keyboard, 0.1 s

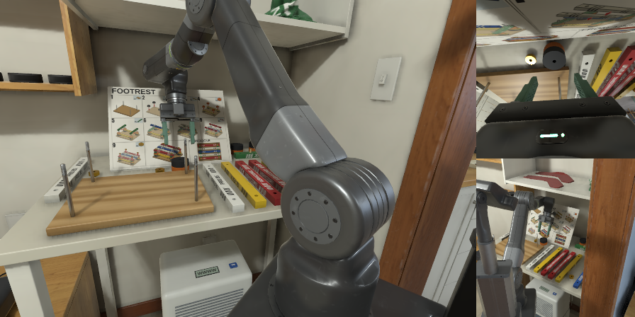R -187 181 743, 13 92 -37, 94 0 34, 74. Base. Camera 286, 1 30 95, 100 -4 0

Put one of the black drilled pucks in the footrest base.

> f15
